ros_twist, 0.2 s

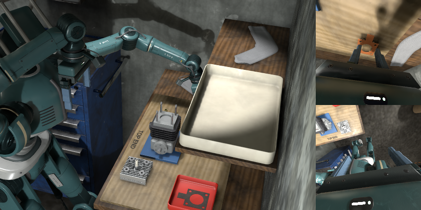R 311 -167 527, 0 0 -100, 0 -100 0, 110. L 586 503 93, 32 0 -95, -4 100 -1, 40. Base. Camera 799 -1071 1240, -21 77 -60, 96 29 3

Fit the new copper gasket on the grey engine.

right_twist: {linear: {x: 0.000, y: 0.000, z: 0.000}, angular: {x: 0.00, y: 0.00, z: 0.00}}
right_gripper: {position: 0.110}
left_twist: {linear: {x: 0.004, y: 0.004, z: -0.133}, angular: {x: 0.00, y: 0.00, z: -0.08}}
left_gripper: {position: 0.040}
cmd_vel: {linear: {x: 0.000, y: 0.000}, angular: {z: 0.00}}
